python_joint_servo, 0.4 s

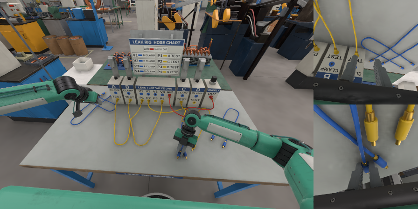R joints 52 38 -76 109 89 -89 -89, 396 -101 835, -46 21 -87, -41 -91 0, 14. L joints 104 73 -112 121 65 -61 54, 573 376 1007, 50 -1 -87, 1 100 0, 35. Torso joints 667. Base. Camera 134 7 1460, 70 5 -71, 7 -100 0
right.servo_j([0.910, 0.660, -1.326, 1.903, 1.553, -1.547, -1.545])
right.gripper.move(0.014)
left.servo_j([1.809, 1.280, -1.952, 2.103, 1.127, -1.061, 0.946])
left.gripper.move(0.035)
torso.move(0.667)
base.move(0.000, 0.000, 0.000)

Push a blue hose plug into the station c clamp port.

right.servo_j([0.914, 0.663, -1.323, 1.911, 1.550, -1.548, -1.539])
right.gripper.move(0.000)
left.servo_j([1.810, 1.280, -1.952, 2.103, 1.128, -1.061, 0.946])
